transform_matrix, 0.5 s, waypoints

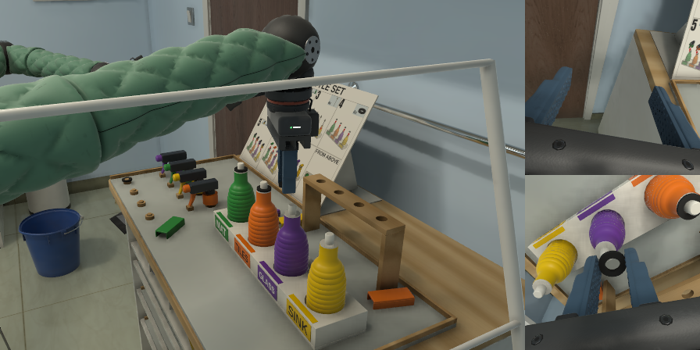R 874 -283 203, 0 1 -100, -2 100 1, 25. L 650 503 151, 91 11 -41, 12 -99 0, 78. Base. Camera 751 -969 498, 11 92 -38, 99 -12 0
right matrix: -1.000 -0.023 0.002 0.874 -0.023 1.000 0.009 -0.283 -0.003 0.009 -1.000 0.203; gripper: 0.025
left matrix: 0.404 0.119 0.907 0.650 0.049 -0.993 0.109 0.503 0.914 0.001 -0.407 0.151; gripper: 0.078
base: 0.000 0.000 0.000

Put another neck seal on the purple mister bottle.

right matrix: -1.000 -0.020 0.006 0.881 -0.019 1.000 0.006 -0.293 -0.006 0.005 -1.000 0.188; gripper: 0.000
left matrix: 0.402 0.119 0.908 0.650 0.047 -0.993 0.109 0.503 0.914 -0.001 -0.405 0.151
